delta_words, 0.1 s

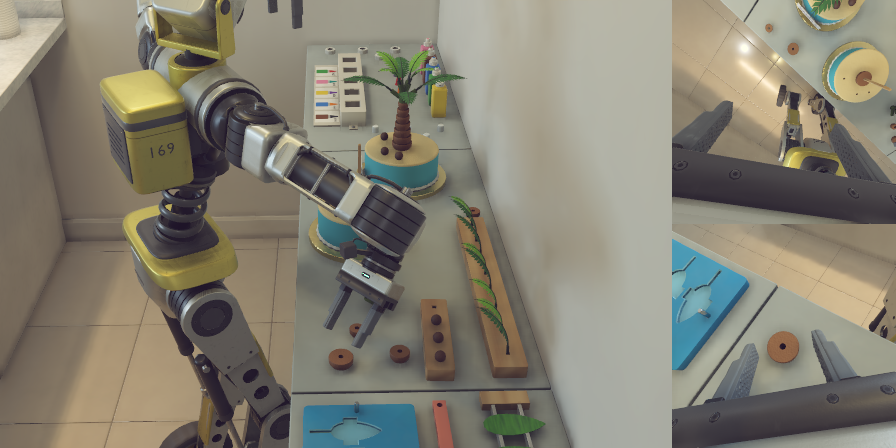R 4 938 1118, -48 74 -47, -70 -1 71, 61. L -117 566 1731, 0 100 0, 48 0 -88, 110. Base. Camera 1001, -1 54 84, 100 1 0

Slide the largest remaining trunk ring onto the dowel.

R down 3 near 15 ccw 4 L right 0 B500500500
